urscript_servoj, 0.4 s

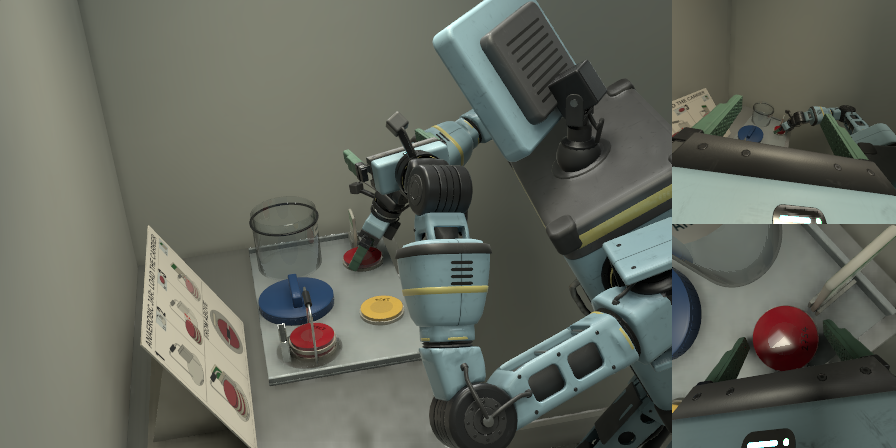R joints 54 88 -48 116 -128 56 64, 459 -512 29, 44 -19 -88, -40 -92 0, 104. L joints 100 25 -25 122 -95 63 18, 427 19 512, 26 -96 -7, -96 -27 7, 110. Torso joints 400. Base. Camera 526 1376 1098, -1 -89 -46, -99 6 -10
servoj([0.9433, 1.5408, -0.8323, 2.0163, -2.2315, 0.9805, 1.1186]) # right
rq_move(15) # right
servoj([1.7374, 0.4368, -0.4322, 2.1218, -1.6649, 1.1060, 0.3098]) # left
rq_move(0) # left
set_torso([0.400])
set_base([0.000, 0.000, 0.0000])

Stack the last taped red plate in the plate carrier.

servoj([0.9351, 1.5326, -0.8375, 2.0085, -2.2449, 0.9711, 1.1243]) # right
set_base([0.000, 0.000, 0.0001])
